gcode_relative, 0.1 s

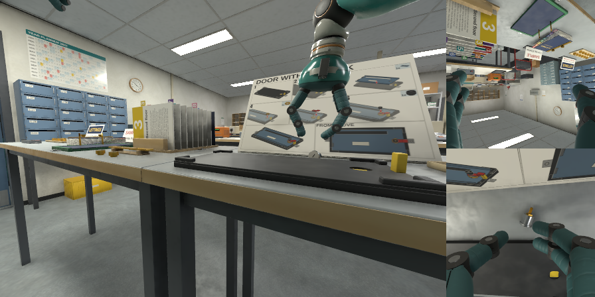R 564 94 66, -3 10 -99, 9 -99 -10, 30, tips 0 -24 146, 12 23 147, -12 23 147. L 206 578 335, 65 58 -50, -63 78 8, 126, tips 0 75 145, 12 -74 147, -12 -74 147. Base. Camera 166 53 60, 81 58 -9, 58 -81 0

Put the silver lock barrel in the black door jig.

T1 G91 G1 X0.5 Y-1.0 Z-4.0 A-0.7 B0.1 C-1.0 S30.1
